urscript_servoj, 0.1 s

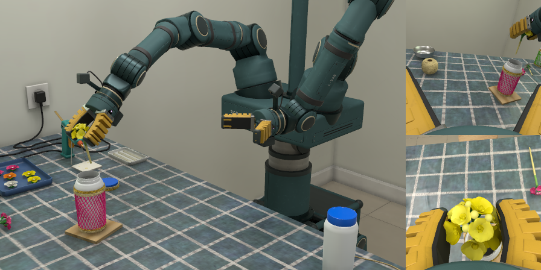R joints -18 76 2 36 -51 30 -142, 861 56 251, 76 9 -64, 12 -99 0, 45. L joints 38 36 15 133 -35 -72 160, 570 270 252, 99 -16 0, -16 -99 0, 87. Torso joints 94. Camera 1468 1134 671, -64 -70 -33, -74 68 -1
servoj([-0.3140, 1.3266, 0.0320, 0.6315, -0.8894, 0.5301, -2.4760]) # right
rq_move(124) # right
servoj([0.6582, 0.6215, 0.2626, 2.3148, -0.6069, -1.2503, 2.7979]) # left
rq_move(1) # left
set_torso([0.094])

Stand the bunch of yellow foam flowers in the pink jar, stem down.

servoj([-0.3119, 1.3382, 0.0047, 0.6672, -0.9094, 0.4857, -2.4481]) # right
rq_move(129) # right
